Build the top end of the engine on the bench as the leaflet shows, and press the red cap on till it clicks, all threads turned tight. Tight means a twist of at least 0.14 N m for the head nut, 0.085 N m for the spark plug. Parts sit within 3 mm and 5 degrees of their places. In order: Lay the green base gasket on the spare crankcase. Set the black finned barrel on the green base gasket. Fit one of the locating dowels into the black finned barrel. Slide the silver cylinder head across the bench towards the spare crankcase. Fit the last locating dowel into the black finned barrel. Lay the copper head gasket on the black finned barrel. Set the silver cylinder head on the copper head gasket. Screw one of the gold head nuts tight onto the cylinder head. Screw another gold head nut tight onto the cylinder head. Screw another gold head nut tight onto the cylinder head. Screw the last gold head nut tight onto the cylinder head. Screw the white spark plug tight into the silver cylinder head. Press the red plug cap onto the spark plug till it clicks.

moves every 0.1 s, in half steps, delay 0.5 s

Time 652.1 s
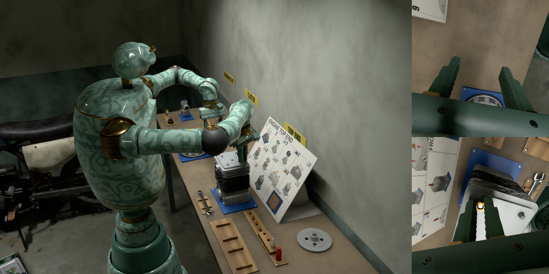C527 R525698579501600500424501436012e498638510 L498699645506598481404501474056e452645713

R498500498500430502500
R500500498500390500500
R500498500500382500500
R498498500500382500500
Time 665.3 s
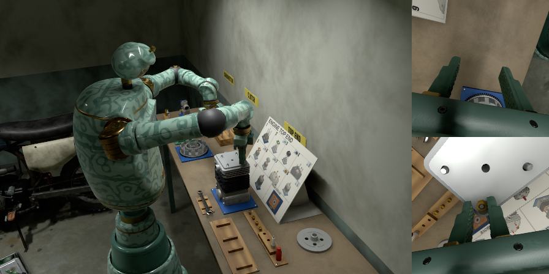C527 R525698578500600500513500599020e497623514 L498699645506598481404501474056e452645713

R500498500500550500480
R500498500500600500487
R500500500500618500500
R499500496500618500500e503516493
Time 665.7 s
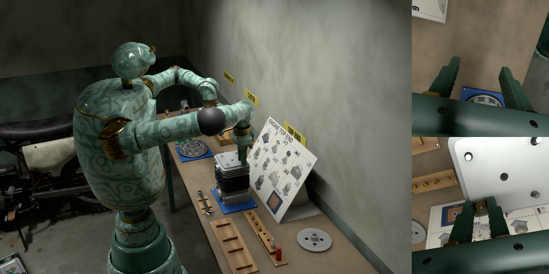C527 R525698578500600500472500596020e496622514 L498699645506598481404501474056e452645713

R499500496500618500500
R499500496500618500495
R499500496500620500500
R497500496500618500500
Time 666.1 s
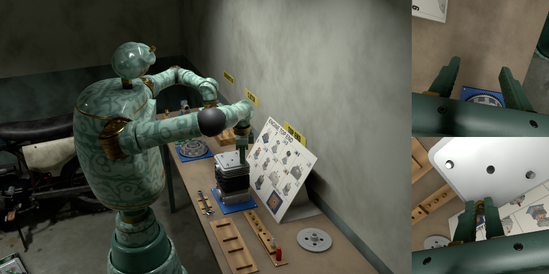C527 R525698579500600500520500598012e497623514 L498699645506598481404501473056e452645713

R497500495500618500500
R497500495500618502500
R497500495500618502500
R497500495498618502500
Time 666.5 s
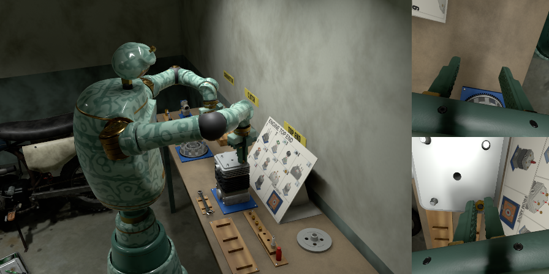C527 R525698579501600501589499546012e497626513 L498699645506598481404501473056e452645713

R497500495498620502500
R497500495498620502500
R497500495500618502500
R495500495500618500500
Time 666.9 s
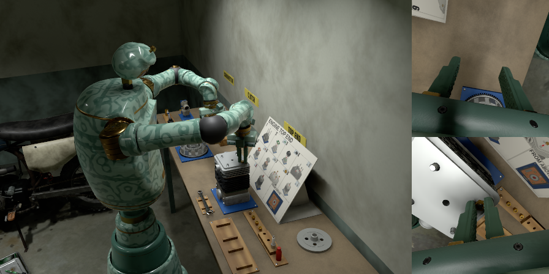C527 R525698579501600501591500459012e497628512 L498699645506598481404501473056e452645713

R495500497498618500500
R495500497498618502500e499526496
R495500497500618502500
R495500497500618502500
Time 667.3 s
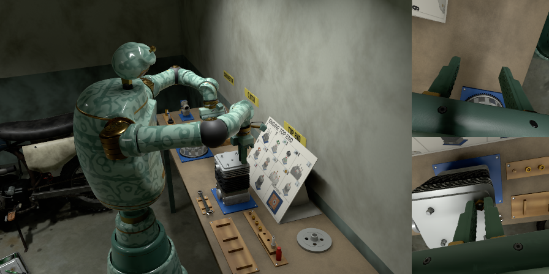C527 R525698579500600501524501403012e498631511 L498699645506598481404501473056e452645713

R497500496500618502500
R497500496500618502500
R497502496500618502500
R497502496500602502512
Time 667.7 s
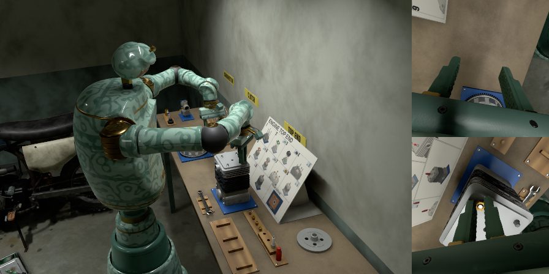C527 R525698579501600500440501420012e498635511 L498699645506598481404501474056e452645713

R497500496500520502500
R498500498500430500500
R498498500500388500500
R498498500500382500500
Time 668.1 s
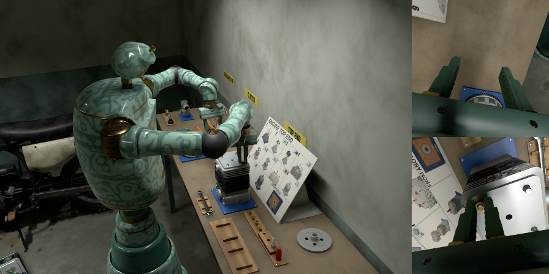C527 R525698579501600500400501509012e498642510 L498699645506598481404501474056e452645713

R500498500500382500500
R500500500500382500500
R500498500500382500500
R498498500500382498500
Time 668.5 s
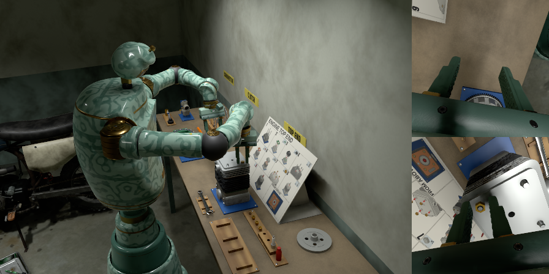C527 R525699578500600500400500492024e498642510 L498699645506598481404501474056e452645713

R498500500500382500500
R498498500500382500500
R500498500500382500500
R500498500500382500500
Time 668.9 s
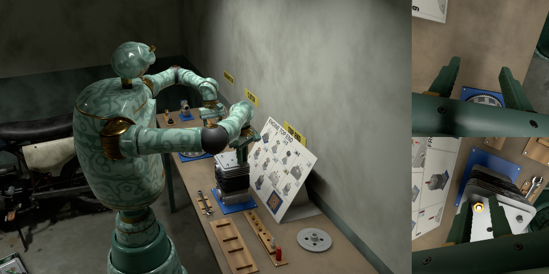C527 R525699578500600500445500417024e498636510 L498699645506598481404501474056e452645713

R498498500500384500500
R498498500502384500500
R500500498500382500500
R500498498500382500496
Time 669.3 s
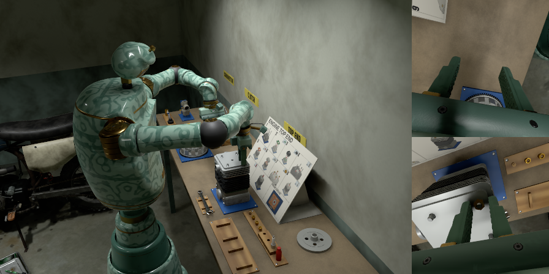C527 R525698578500600500531500405024e498632511 L498699645506598481404501474056e452645713

R500498500500382500500
R498500500500382500500
R498500500500382500500
R500498500500382500500
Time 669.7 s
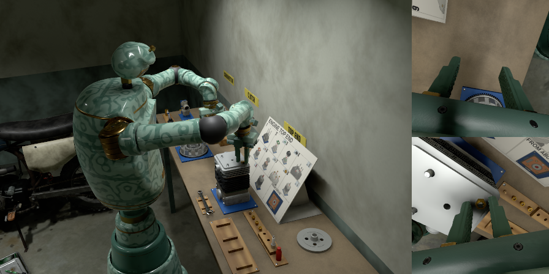C527 R525699578500600500594500465024e497628512 L498699645506598481404501474056e452645713

R500498500500382500500
R500500500500384500500
R498498500500384500500
R498498500500390500500
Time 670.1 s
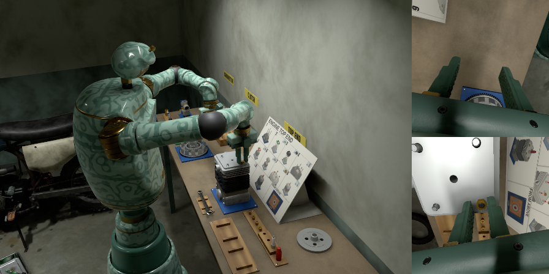C527 R525699578500600500586500551020e497625513 L498699645506598481404501474056e452645713

R498500498500432500500
R500500498500476500500
hold
hold
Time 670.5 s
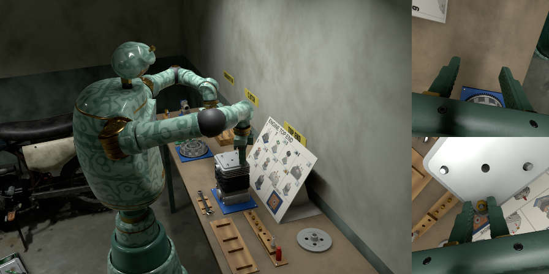C527 R525699578500600500514500599020e497623514 L498699645506598481404501474056e452645713

R498498500500550500480
R498498500500600500487
R500500498500616500500
R499500496500616500500e503516493
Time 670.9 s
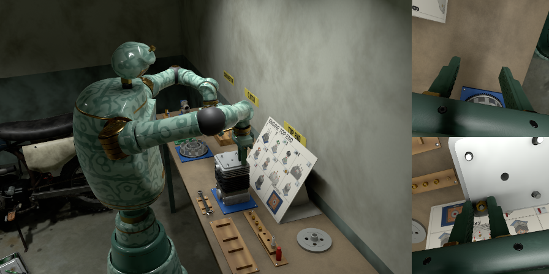C527 R525699578500600500472500596020e496622514 L498699645506598481404501474056e452645713

R499500496500616500495
R499500496500616500500
R499500496500618500500
R499500494500618500500
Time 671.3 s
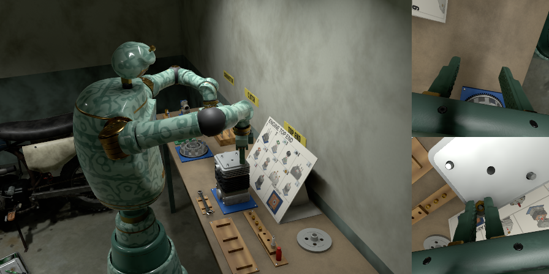C527 R525698579500600500529500596012e497623514 L498699645506598481404501473056e452645713

R499500494500616500500
R497500495500616502500
R497500495500616502500
R497500495498618502500
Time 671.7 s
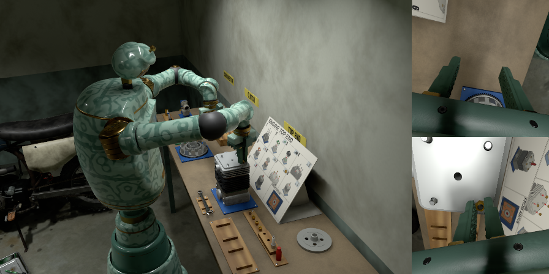C527 R525698579500600501588499548012e497626513 L498699645506598481404501473056e452645713

R497500495498618502500
R495500495498616502500
R495500495498616502500
R495500495500616502500
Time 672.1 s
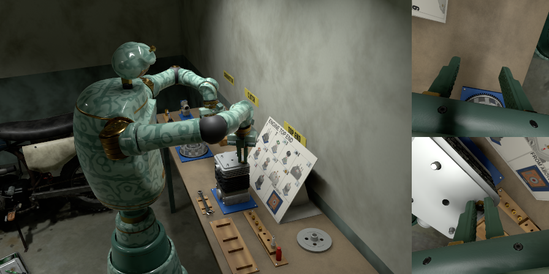C527 R525699579501600501593500463012e497628512 L498699645506598481404501473056e452645713

R495500495500616500500
R495500495498612502500
R495500497498590502500
R495500497498562502500e499518496
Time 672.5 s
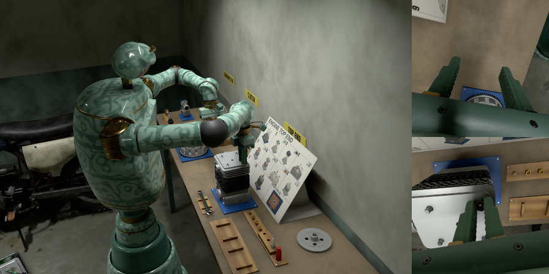C527 R525699579501600501520501402012e498632511 L498699645506598481404501474056e452645713

R495500497500534500500
hold
hold
R497500496498502502500
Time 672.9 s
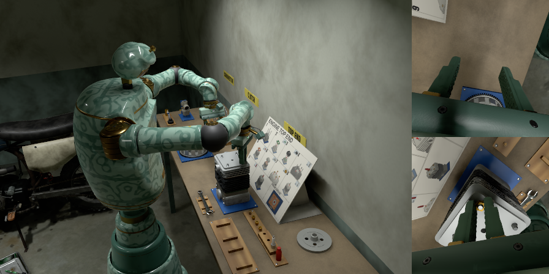C527 R525699579501600501449501414012e498634511 L498699645506598481404501474056e452645713

hold
hold
R498498498500500500500
hold
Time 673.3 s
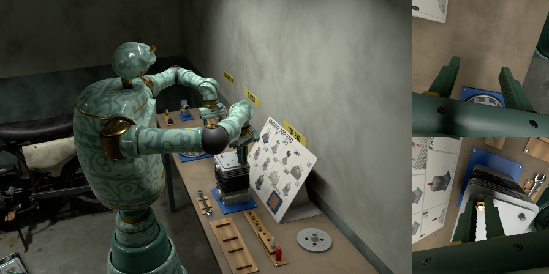C527 R525699579501600501433501426013e498637510 L498699645506598481404501473056e452645713

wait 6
R498498500500500500511
hold
hold
hold
hold
R500500498
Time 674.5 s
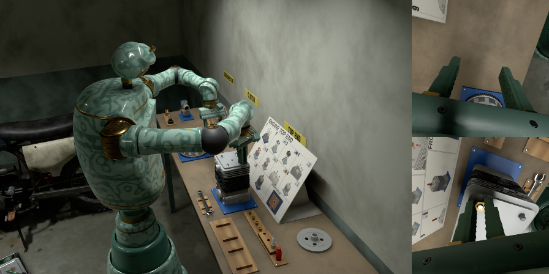C527 R525699579501600501432501426013e498637511 L498699645506598481404501474056e452645713

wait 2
R500496498
R500478490500494500500
R503462473500486500500
R510472439500464500500
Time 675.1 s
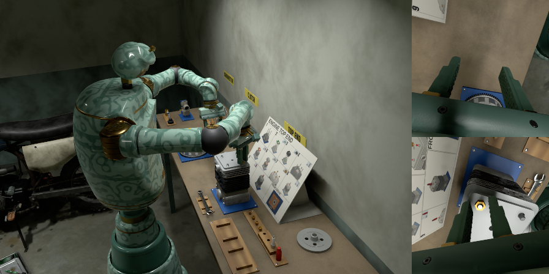C527 R525698579501600501432501427024e498637511 L498699645506598481404501474056e452645713

R520492406500442500500
R525506391500432502500
R526520393498428500500
R519556421498430500500
R511590451500434500500
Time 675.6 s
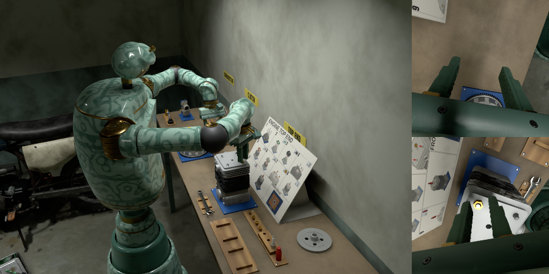C527 R525694576501600501436501423024e497634508 L498699645506598481404501474056e452645713

R504610477500444500500
R500616492500456498500
R500616498500472498500
R500610500
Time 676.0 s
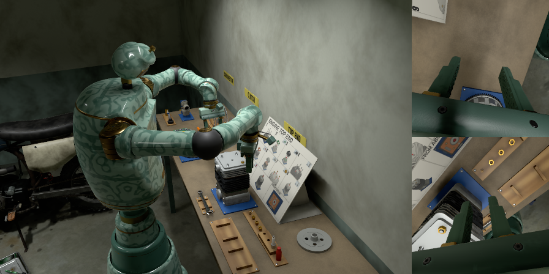C527 R531695554500600500480501402024e493631492 L498699644506598481404501474056e452645713

R498592502500498500500
R498568502
R498536502500500498500
hold
